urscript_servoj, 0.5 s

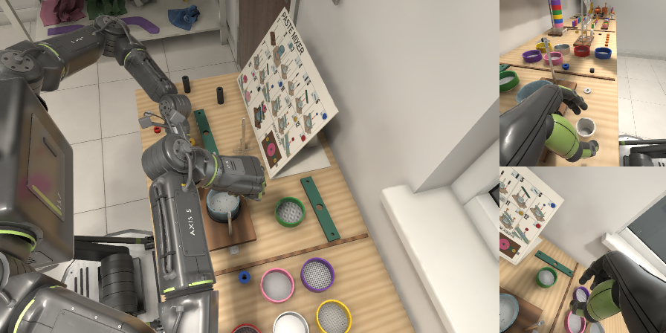R joints 94 38 -77 125 57 -96 80, 461 -100 272, 13 0 -99, 99 1 13, 16, tips 15 25 125, 16 68 126, 6 43 74, -10 40 66, -21 39 59. L joints 58 53 -83 119 101 -42 -1, 298 45 69, -49 -32 -81, -51 86 -4, 53, tips 15 -13 124, 24 -81 126, 6 -81 125, -10 -40 64, -22 -39 57. Torso joints 389. Base. Camera 366 -435 916, 15 51 -85, 97 -26 2
servoj([1.6487, 0.6691, -1.3397, 2.1757, 0.9998, -1.6814, 1.4006]) # right
rq_move(213) # right
set_thumb([0.015, 0.025, 0.125]) # right
set_index([0.016, 0.068, 0.126]) # right
set_middle([0.006, 0.043, 0.074]) # right
set_ring([-0.010, 0.040, 0.066]) # right
set_little([-0.021, 0.039, 0.059]) # right
servoj([1.0101, 0.9279, -1.4463, 2.0725, 1.7619, -0.7282, -0.0096]) # left
rq_move(114) # left
set_thumb([0.015, -0.013, 0.124]) # left
set_index([0.024, -0.081, 0.126]) # left
set_middle([0.006, -0.081, 0.125]) # left
set_ring([-0.010, -0.040, 0.064]) # left
set_little([-0.022, -0.039, 0.057]) # left
set_torso([0.389])
set_base([0.000, 0.000, 0.0000])

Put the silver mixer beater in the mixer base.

servoj([1.6126, 0.2916, -1.4274, 1.8721, 0.9122, -1.6778, 1.4864]) # right
rq_move(252) # right
set_thumb([0.015, 0.028, 0.124]) # right
set_index([0.015, 0.066, 0.126]) # right
servoj([1.0243, 1.2974, -1.3785, 2.2438, 1.9001, -0.7450, -0.1155]) # left
rq_move(155) # left
set_thumb([0.015, -0.021, 0.124]) # left
set_index([0.024, -0.073, 0.125]) # left
set_middle([0.006, -0.075, 0.125]) # left
set_ring([-0.010, -0.040, 0.066]) # left
set_little([-0.021, -0.039, 0.059]) # left
set_base([0.000, 0.000, 0.0001])
